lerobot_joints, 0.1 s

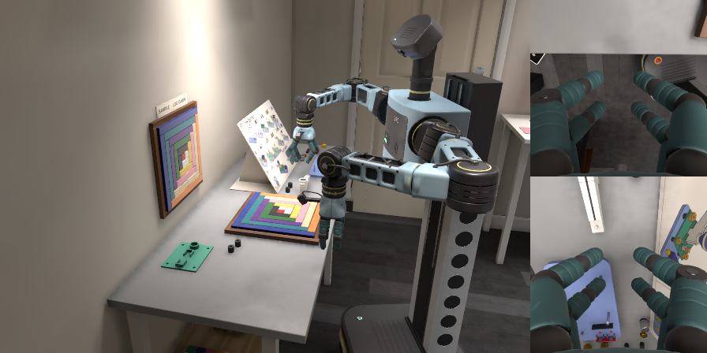R joints 97 86 -99 129 89 -88 66, 363 -319 91, 1 0 -100, 92 -38 1, 29, tips 19 -23 131, 19 22 131, -19 22 131, -19 -23 131. L joints 103 85 -105 129 90 -88 117, 363 318 92, -1 0 -100, -29 -96 0, 28, tips 18 22 131, 19 -23 131, -19 -22 131, -19 22 131. Torso joints 630. Base. Camera 560 1275 675, -2 -92 -38, -100 3 -1
{"right_j1.pos": 97.0, "right_j2.pos": 85.7, "right_j3.pos": -98.6, "right_j4.pos": 129.1, "right_j5.pos": 89.1, "right_j6.pos": -88.0, "right_j7.pos": 65.6, "right_grip.pos": 26, "right_thumb_x.pos": 18.6, "right_thumb_y.pos": -22.6, "right_thumb_z.pos": 130.8, "right_index_x.pos": 18.6, "right_index_y.pos": 22.4, "right_index_z.pos": 131.2, "right_middle_x.pos": -18.6, "right_middle_y.pos": 22.0, "right_middle_z.pos": 131.2, "right_ring_x.pos": -18.6, "right_ring_y.pos": -22.6, "right_ring_z.pos": 131.5, "left_j1.pos": 103.4, "left_j2.pos": 84.7, "left_j3.pos": -104.8, "left_j4.pos": 128.6, "left_j5.pos": 90.0, "left_j6.pos": -88.3, "left_j7.pos": 116.6, "left_grip.pos": 25, "left_thumb_x.pos": 18.4, "left_thumb_y.pos": 22.0, "left_thumb_z.pos": 130.9, "left_index_x.pos": 18.6, "left_index_y.pos": -22.6, "left_index_z.pos": 131.5, "left_middle_x.pos": -18.6, "left_middle_y.pos": -22.0, "left_middle_z.pos": 131.0, "left_ring_x.pos": -18.6, "left_ring_y.pos": 22.0, "left_ring_z.pos": 131.1, "t1.pos": 630.5, "forward.pos": 0.0, "left.pos": 0.0, "turn_left.pos": 0.0}

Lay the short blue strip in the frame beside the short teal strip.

{"done": true}
